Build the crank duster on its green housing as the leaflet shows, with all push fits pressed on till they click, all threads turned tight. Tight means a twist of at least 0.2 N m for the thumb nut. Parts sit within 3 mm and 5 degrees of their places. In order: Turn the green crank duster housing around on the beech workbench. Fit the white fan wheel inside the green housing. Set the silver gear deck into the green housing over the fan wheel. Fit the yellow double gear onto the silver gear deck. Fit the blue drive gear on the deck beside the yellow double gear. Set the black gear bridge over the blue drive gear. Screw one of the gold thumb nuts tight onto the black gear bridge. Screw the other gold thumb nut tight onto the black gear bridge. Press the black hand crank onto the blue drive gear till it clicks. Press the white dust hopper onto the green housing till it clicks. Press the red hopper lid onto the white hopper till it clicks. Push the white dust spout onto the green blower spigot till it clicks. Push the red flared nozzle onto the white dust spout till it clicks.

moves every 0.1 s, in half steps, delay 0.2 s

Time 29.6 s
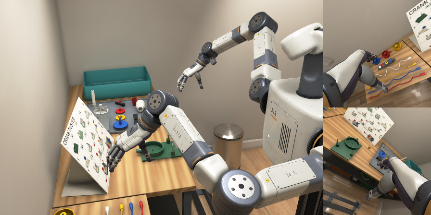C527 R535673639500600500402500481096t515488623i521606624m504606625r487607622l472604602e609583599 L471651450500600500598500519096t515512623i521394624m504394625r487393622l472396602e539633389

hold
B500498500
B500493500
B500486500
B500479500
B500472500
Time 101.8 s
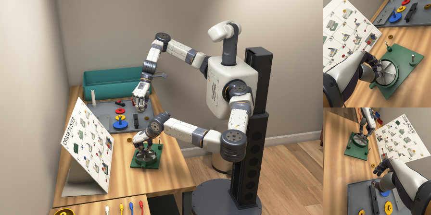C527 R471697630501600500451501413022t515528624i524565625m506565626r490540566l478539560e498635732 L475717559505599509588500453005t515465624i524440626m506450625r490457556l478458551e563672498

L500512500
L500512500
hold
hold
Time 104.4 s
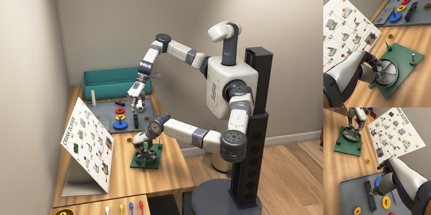C527 R460700638502600499439500421044t515505625i515586626m506544574r490540566l478539560e499639736 L475714559505599509588500453015t514470624i524435626m506444624r490457556l478459551e562671498

R413522558499532499500t500511500i500488500e503510508 L477408525m500491501r501503504l501501505
R414522557499532499500t500509500i500488500e500512506 L462418538499498501500r501502504l500500503
R416522555496532499500t500509500i500495500e499514504 L445438556l500500503
R414522557497530500500t500509500i500495500e496514499 L433460566497498503500i500501500r500500502l500500502
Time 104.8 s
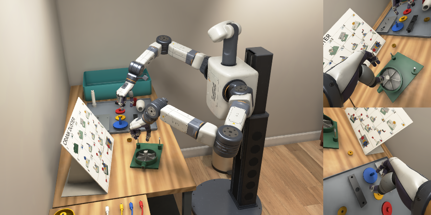C527 R441704650503600497422501437025t515517625i515572625m506544574r490540566l478539560e500642738 L470696564504600509588501453041t515482624i524425625m506425625r490460562l478460557e554666501

R413522558497532500500t500501499i500496499e491512492 L426476573497498503500r499499503l501501502
R414522557497532500500t500509498i501486497m500500498r500500498l500501498 L426486576497498503500l501501502
R416522555497532500500t500504499i500497499m500500501r500501500l501500500 L426492576497498503500
R416522555497532500500t501513498i501491498m500500498r500501498l501500499 L426496576499498504500e425484566
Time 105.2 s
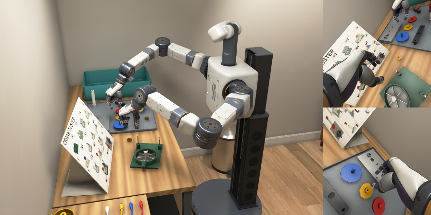C527 R423709663503600493410500457015t515524624i516565625m506544574r490540566l478539559e498645737 L455690580503600507589501454041t515482624i524425625m506426625r490460566l479461559e535663512

R414522557497532500500t500500501i499502501m500500501r500500501l500500501 L425496575499498504500
R421524552497528500500t501507498i501493498m500500498r500500499l500500499 L425496575499498504500
R431528545497526500500t499495502i499507502m500500502r500500501l500500501 L426496576497498506500
R452530531499518501500t499496501r500500501 L426496576
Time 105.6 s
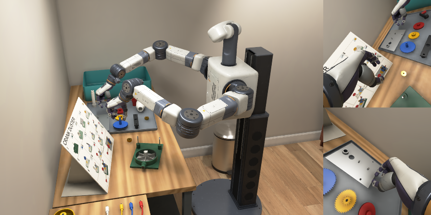C527 R405714675502600490402500479005t516532623i516560624m506543573r490540565l479539559e494650732 L439689596501600506590502456041t515482624i524426625m506426625r490460566l479461560e520660528

R475526518499510501500 L425494575497498503500
R492518506t500498500e494502492 L425498575497498503500
R499512501e498496496 L428502575497498506500
R499504499501500501500e500498497 L428514572497498506500
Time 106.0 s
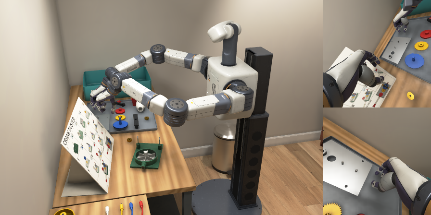C527 R398720679501599489401500488012t515528624i515566626m506544575r490540566l479539560e492653729 L423688613499600504590503457041t515482624i524426625m506426625r490460566l479461560e508658550

L429532570e475490630
R500502500 L440556559499498504500e486500615
L458576540
L474592522499498504500
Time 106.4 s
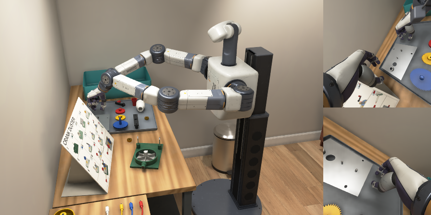C527 R398720679501599490401499488012t515528624i515566626m506544575r490540566l479539560e492652728 L408694627497600503590504457041t515482624i524426625m506426625r490460566l479461560e503656576

L485592510
L492574506
L496550502
L499528501
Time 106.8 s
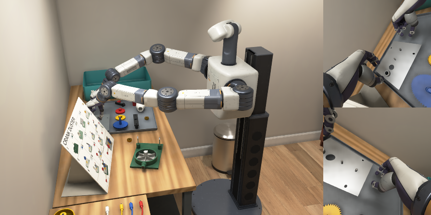C527 R398721679501599490401500488012t515528624i515566626m506544575r490540566l479539560e491652728 L405712631495600502591505458041t515482624i524426625m506426625r490460566l479461560e504665586

L500514500
hold
L499502499
hold
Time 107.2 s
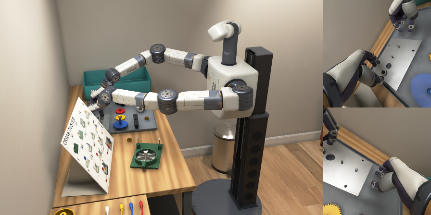C527 R398721679501599490401500488012t515528624i515566626m506544575r490540566l479539560e492652728 L405716631495600502591505458041t515482624i524426625m506426625r490460566l479461560e504667587

hold
L500500500
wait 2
R500512497 L500512500
R500522494 L500524500
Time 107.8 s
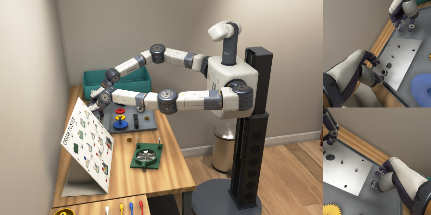C527 R398721679501599490401500488012t515528624i515566626m506544575r490540566l479539560e492652728 L404716631495600502591505458041t515482624i524426625m506426625r490460566l479461560e504667587

R501530493 L499530501
R500532492 L499530501t500496500i500504500m500505500
R503530491 L501530501
R501524493 L501524499t500496500i500504500
